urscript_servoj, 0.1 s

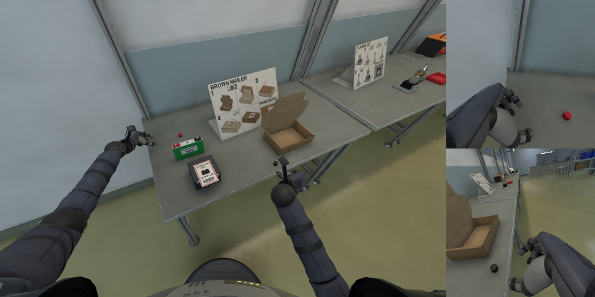R joints -7 12 -17 115 -39 -76 120, 496 -266 903, 70 9 -71, 12 -99 0, 30, tips 15 16 125, 15 77 125, 6 43 74, -10 40 66, -21 39 60. L joints 32 33 -22 55 56 -26 39, 710 370 874, 43 -56 -71, -80 -60 0, 29, tips 15 -16 124, 15 -77 125, 6 -43 75, -10 -40 66, -22 -39 59. Torso joints 795. Base. Head 0 50. Camera 127 0 1502, 64 0 -77, 0 -100 0
servoj([-0.1197, 0.2049, -0.2957, 2.0070, -0.6722, -1.3197, 2.0889]) # right
rq_move(176) # right
set_thumb([0.015, 0.016, 0.125]) # right
set_index([0.015, 0.077, 0.125]) # right
set_middle([0.006, 0.043, 0.074]) # right
set_ring([-0.010, 0.040, 0.066]) # right
set_little([-0.021, 0.039, 0.060]) # right
servoj([0.5551, 0.5675, -0.3867, 0.9523, 0.9756, -0.4618, 0.6732]) # left
rq_move(178) # left
set_thumb([0.015, -0.016, 0.124]) # left
set_index([0.015, -0.077, 0.125]) # left
set_middle([0.006, -0.043, 0.075]) # left
set_ring([-0.010, -0.040, 0.066]) # left
set_little([-0.022, -0.039, 0.059]) # left
set_torso([0.795])
set_base([0.000, 0.000, 0.0000])
set_head([0.0014, 0.8733])

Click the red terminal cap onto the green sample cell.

servoj([-0.1106, 0.2038, -0.2945, 1.9950, -0.6675, -1.3185, 2.0869]) # right
rq_move(177) # right
set_thumb([0.015, 0.015, 0.124]) # right
set_index([0.015, 0.078, 0.125]) # right
set_middle([0.006, 0.043, 0.075]) # right
set_ring([-0.010, 0.040, 0.065]) # right
set_little([-0.020, 0.039, 0.060]) # right
servoj([0.5695, 0.5589, -0.3923, 0.9259, 0.9891, -0.4584, 0.6540]) # left
set_index([0.016, -0.078, 0.125]) # left
set_ring([-0.010, -0.041, 0.066]) # left
set_little([-0.021, -0.039, 0.060]) # left
set_base([0.006, 0.000, 0.0000])
